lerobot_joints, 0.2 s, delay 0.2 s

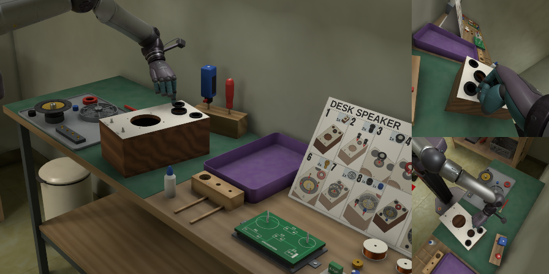R joints 17 80 34 52 100 -89 -39, 651 -177 146, 1 -22 -98, -38 -90 20, 0, tips 21 44 81, 17 49 125, 6 43 74, -10 40 66, -22 38 60. Torso joints 885. Base. Camera -424 -1495 821, 62 66 -43, 73 -68 1
{"j1.pos": 16.6, "j2.pos": 79.8, "j3.pos": 33.9, "j4.pos": 51.6, "j5.pos": 99.9, "j6.pos": -89.1, "j7.pos": -39.2, "grip.pos": 0, "thumb_x.pos": 20.7, "thumb_y.pos": 43.7, "thumb_z.pos": 80.6, "index_x.pos": 17.0, "index_y.pos": 48.8, "index_z.pos": 124.8, "middle_x.pos": 6.2, "middle_y.pos": 43.2, "middle_z.pos": 74.3, "ring_x.pos": -10.0, "ring_y.pos": 40.0, "ring_z.pos": 65.9, "little_x.pos": -22.2, "little_y.pos": 38.3, "little_z.pos": 60.2, "t1.pos": 885.3, "forward.pos": 0.0, "left.pos": 0.0, "turn_left.pos": 0.0}

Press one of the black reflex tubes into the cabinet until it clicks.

{"j1.pos": 17.7, "j2.pos": 78.4, "j3.pos": 34.2, "j4.pos": 53.0, "j5.pos": 100.2, "j6.pos": -88.9, "j7.pos": -39.8, "grip.pos": 0, "thumb_x.pos": 21.3, "thumb_y.pos": 44.3, "thumb_z.pos": 80.4, "index_x.pos": 17.1, "index_y.pos": 47.5, "index_z.pos": 124.7, "middle_x.pos": 6.2, "middle_y.pos": 43.2, "middle_z.pos": 74.2, "ring_x.pos": -10.0, "ring_y.pos": 40.0, "ring_z.pos": 65.8, "little_x.pos": -21.6, "little_y.pos": 38.5, "little_z.pos": 59.8, "t1.pos": 885.4, "forward.pos": 0.0, "left.pos": 0.1, "turn_left.pos": 0.0}
